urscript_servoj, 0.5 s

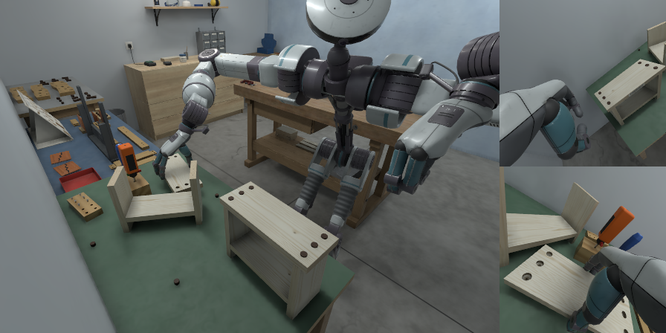R joints 108 93 -98 133 41 -61 73, 545 -452 60, 0 0 -100, 95 -31 0, 106, tips 21 -4 153, 30 122 154, 6 123 154. L joints 137 84 -83 130 88 -76 33, 565 339 355, 0 0 -100, -97 26 0, 6, tips 24 -39 133, 26 -78 136, 9 -54 93. Torso joints 420. Base. Camera 1047 360 646, -65 -54 -53, -64 77 0
servoj([1.8857, 1.6257, -1.7039, 2.3230, 0.7195, -1.0680, 1.2799]) # right
rq_move(28) # right
set_thumb([0.021, -0.004, 0.153]) # right
set_index([0.030, 0.122, 0.154]) # right
set_middle([0.006, 0.123, 0.154]) # right
servoj([2.3889, 1.4613, -1.4489, 2.2666, 1.5320, -1.3338, 0.5811]) # left
rq_move(241) # left
set_thumb([0.024, -0.039, 0.133]) # left
set_index([0.026, -0.078, 0.136]) # left
set_middle([0.009, -0.054, 0.093]) # left
set_torso([0.420])
set_base([0.000, 0.000, 0.0000])

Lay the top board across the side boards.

servoj([2.0938, 1.7472, -1.5916, 2.2842, 1.2008, -1.0343, 0.6468]) # right
rq_move(59) # right
set_thumb([0.022, 0.029, 0.154]) # right
set_index([0.029, 0.099, 0.156]) # right
set_middle([0.006, 0.112, 0.154]) # right
servoj([2.4005, 1.4621, -1.4677, 2.2662, 1.5300, -1.3289, 0.5803]) # left
set_torso([0.421])
set_base([0.000, 0.000, 0.0002])
